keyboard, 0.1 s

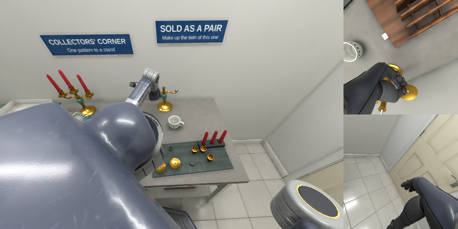R 494 472 -151, 0 100 0, 82 0 57, 96, tips 15 -12 123, 21 106 124, 4 106 125, -13 107 122, -28 104 102. L -136 503 687, -16 43 89, -12 -90 41, 0, tips 16 -40 124, 24 -53 125, 7 -53 125, -10 -43 56, -22 -42 50. Base. Head 55 46. Camera 664, 0 72 69, 100 0 0

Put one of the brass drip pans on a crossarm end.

L> f1
